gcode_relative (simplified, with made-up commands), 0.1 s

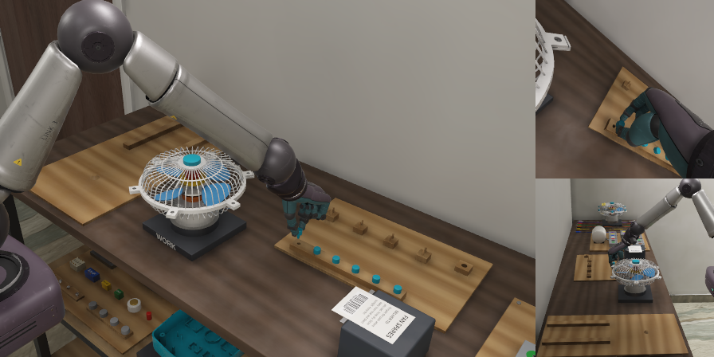R 578 -252 64, 0 0 -100, 100 0 0, 2, tips 15 35 124, 16 59 125, 7 45 63, -10 42 56, -22 42 51. Base. Camera -213 -782 751, 68 52 -52, 63 -78 3

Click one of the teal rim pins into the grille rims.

G91 G1 X-8.8 Y9.2 Z18.5 A-0.1 B0.1 C-0.3 S0.6
